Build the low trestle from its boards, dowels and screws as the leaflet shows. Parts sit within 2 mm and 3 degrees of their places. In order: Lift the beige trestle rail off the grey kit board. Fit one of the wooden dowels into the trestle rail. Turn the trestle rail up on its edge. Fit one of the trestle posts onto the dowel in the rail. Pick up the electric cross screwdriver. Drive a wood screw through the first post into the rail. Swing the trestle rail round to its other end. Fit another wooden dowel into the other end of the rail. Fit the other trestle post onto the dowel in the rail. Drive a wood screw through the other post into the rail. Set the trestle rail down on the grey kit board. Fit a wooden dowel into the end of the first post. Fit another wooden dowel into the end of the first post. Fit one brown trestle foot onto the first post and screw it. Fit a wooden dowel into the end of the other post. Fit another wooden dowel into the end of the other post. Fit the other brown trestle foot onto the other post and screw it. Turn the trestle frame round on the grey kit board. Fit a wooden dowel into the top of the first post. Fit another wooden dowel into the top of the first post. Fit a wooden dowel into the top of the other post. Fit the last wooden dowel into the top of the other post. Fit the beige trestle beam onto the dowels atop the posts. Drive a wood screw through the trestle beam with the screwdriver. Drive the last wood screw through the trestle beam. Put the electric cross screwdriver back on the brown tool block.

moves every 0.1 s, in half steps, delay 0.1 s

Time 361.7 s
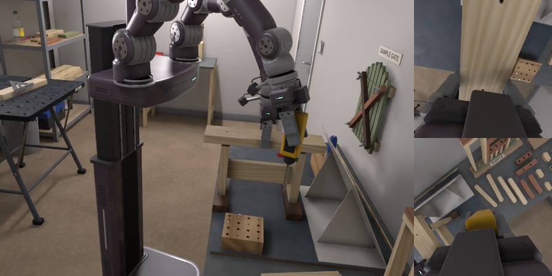C524 R558584441535592480451500413046e491492486 L554622524500600500491500400090e521515560

hold
hold
hold
hold
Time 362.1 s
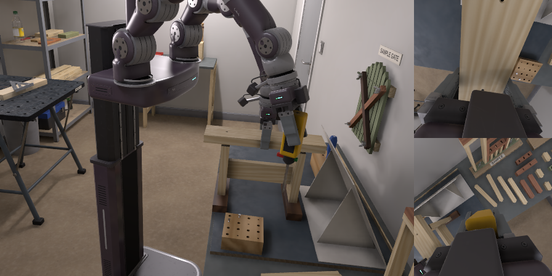C524 R558584441535592480451500413046e491492486 L554622524500600501491501400094e521516560

hold
L496474505
L496450510
L504434525500498500500
L518432546502496501494
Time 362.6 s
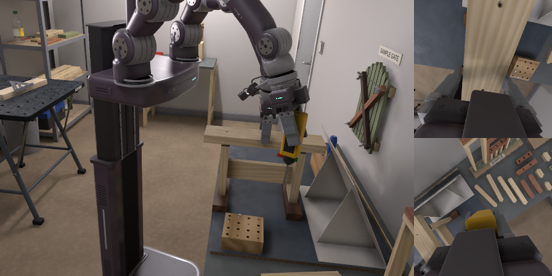C524 R558584441535592481451500413046e491492486 L553616525500600500491500400094e520512561

L543442575502492501500
L563460598500488500467
L575476609500486500500
L576484610500486500475
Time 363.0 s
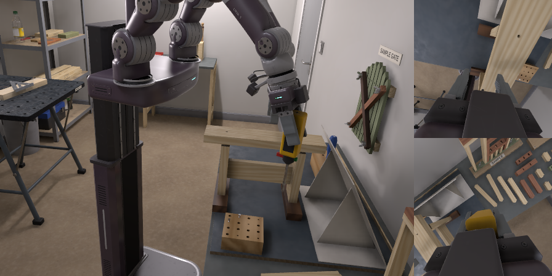C524 R558584441535592481451500413046e491492486 L563605541500600500497500400061e522503571

L576488610500486500500
L576490610501486498494
L576494610501488498500
L573496607501488498500
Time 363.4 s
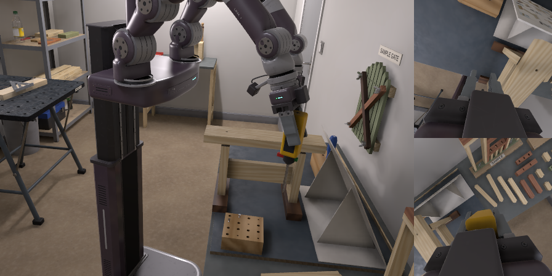C524 R558584441535592480451500413046e491492486 L579603563499600499507499400030e529502583

L564500594501488498500
L551502575503490500500
L530500545
L511498518501498498500
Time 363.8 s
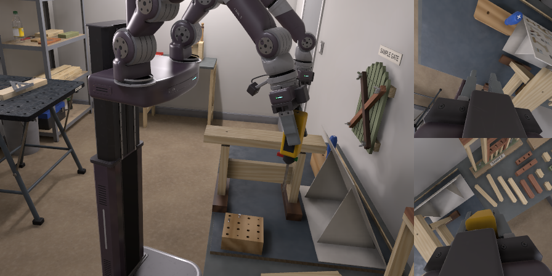C524 R558584441535592480451500413046e491492486 L592603580499600500515500401030e537505593

L500498503
hold
hold
hold
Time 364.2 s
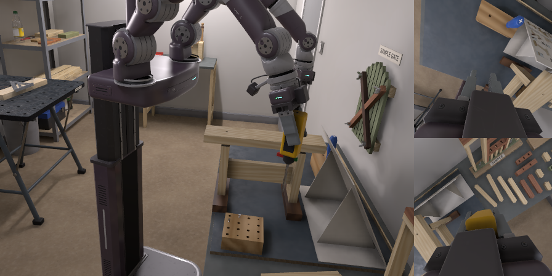C524 R558584441535592480451500413046e491492486 L592603581499600500515500401030e538506594

hold
L500500500
hold
L497498500
hold
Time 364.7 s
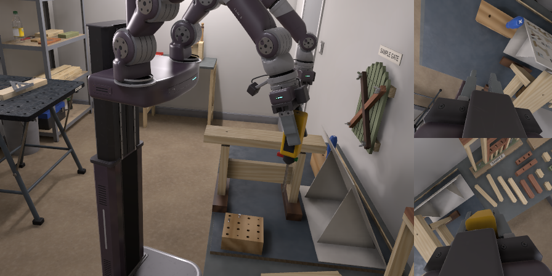C524 R558584441535592480451500413046e491492486 L593603581499600500515500401030e538506594

hold
B500497495
B501486482
B502473464
B502461449
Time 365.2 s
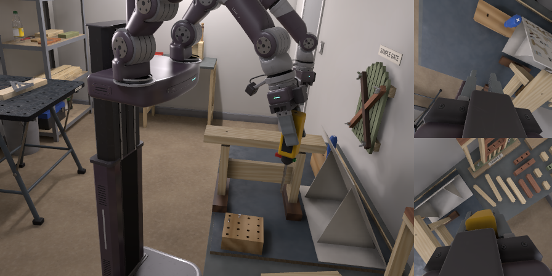C524 R555583438534592479449499414046e489492483 L593604577499600499513500401030e538506590

B502455440
B502455441
B502462450
B502474465
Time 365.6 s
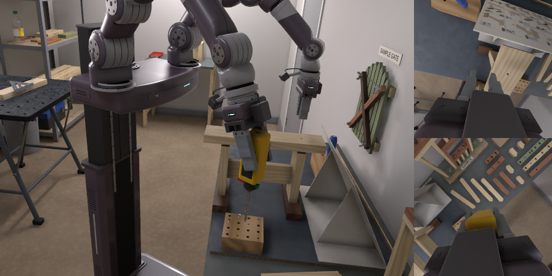C524 R526585403531592475436500423046e468492461 L585603535500600501497501400030e534506559

B501489484
hold
hold
hold
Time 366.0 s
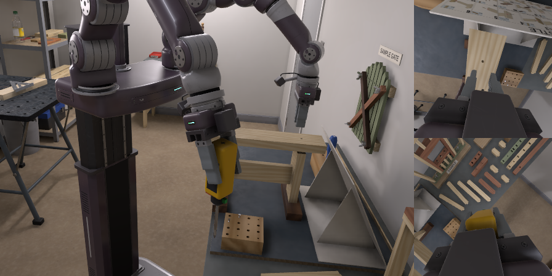C524 R513584394529592473431500427046e460491455 L581603521500600500491500400030e531506547

hold
hold
hold
hold
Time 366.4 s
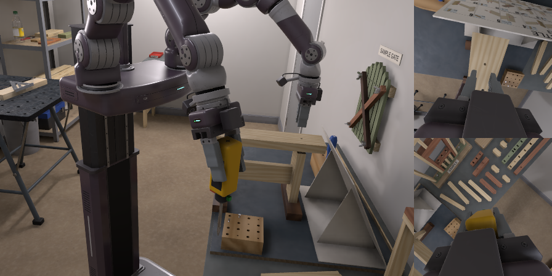C524 R514584394529592473431500427046e460492454 L581603522499600500491500400030e531506547

hold
hold
hold
L499516502
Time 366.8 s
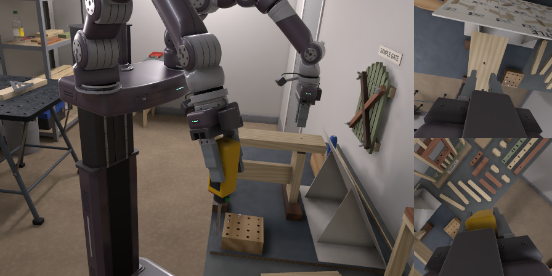C524 R514584394529592473431500427046e460492454 L581603522500600500491500400030e531506547

L499532502
L497542503
L499538504
L499524504
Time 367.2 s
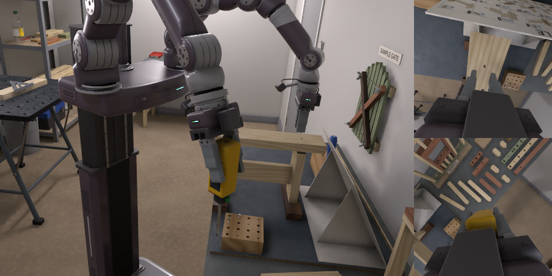C524 R514584394529592473431500427046e460492454 L581609522499600500491500400030e533509546

hold
L497500503
hold
hold
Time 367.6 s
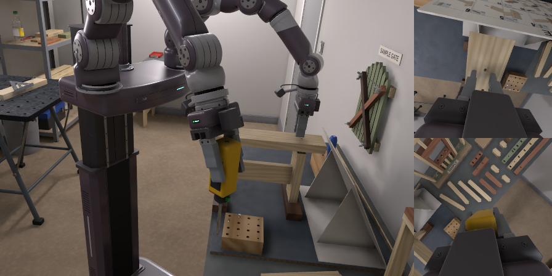C524 R514584394529592473431500427046e460492454 L582612522500600500491500400030e534511546

L499498502
L499504502
L499514502
L497520503
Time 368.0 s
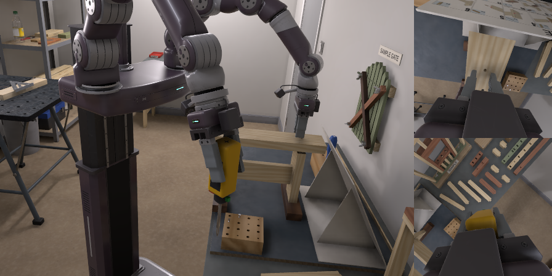C524 R514584394529592473431500427046e460492454 L582613522500600500491500400030e534512546

L497518503
L499514502
L497518503
L497526503
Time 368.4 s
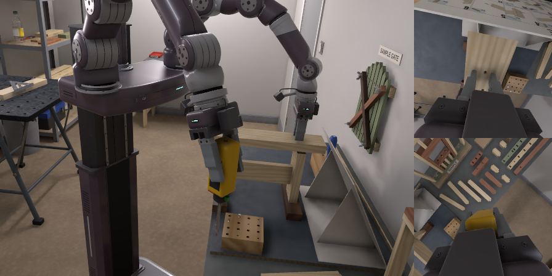C524 R514584394529592473431500427046e460492454 L582616522500600500491500400030e535513545

L497532503
L497538503
L497544503
L497546503
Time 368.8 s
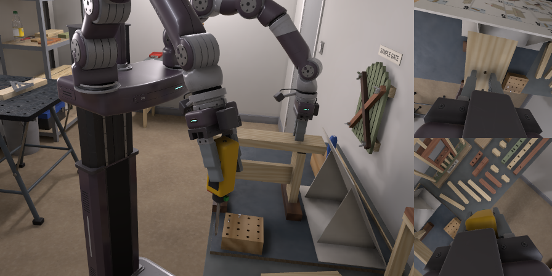C524 R513584394529592473431500427046e460492454 L582616522500600500491500400030e536515545

L506502500
hold
hold
R497494503
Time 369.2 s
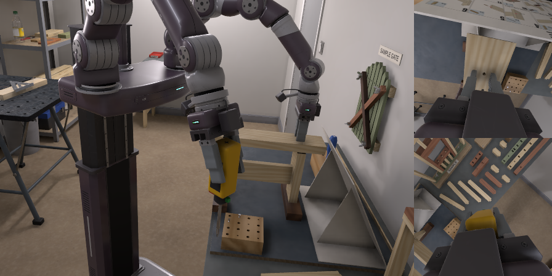C524 R515584394529592473431500427046e460492454 L583616521499600500491500400030e536515545

hold
L489494506
L475472510
L454452513498500499500
